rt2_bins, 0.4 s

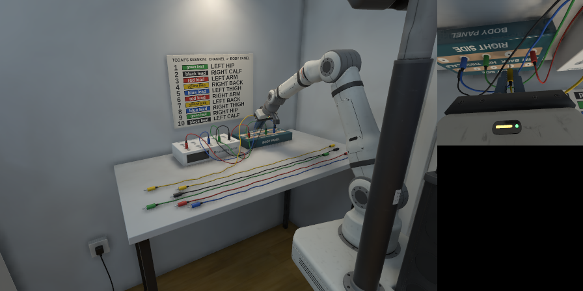R 742 73 112, 64 13 -76, -20 98 0, 12. Base. Camera -399 573 427, 92 -22 -32, -24 -97 -4

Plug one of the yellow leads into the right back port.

0 128 128 115 128 128 128 255 128 128 128
